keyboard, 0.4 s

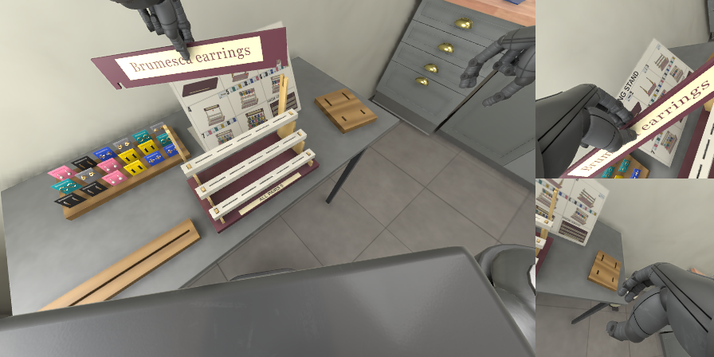R 352 205 293, 0 100 0, -14 0 99, 36, tips 13 15 104, 20 63 105, 5 63 105, -9 34 56, -18 32 50. L -139 173 355, 10 99 6, 9 5 -99, 0, tips 13 -33 104, 21 -43 105, 6 -44 105, -8 -34 49, -17 -32 45. Base. Camera 1298, 0 86 51, 100 0 0

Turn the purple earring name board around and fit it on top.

L> d34 f18 w14 k3 q16 j3
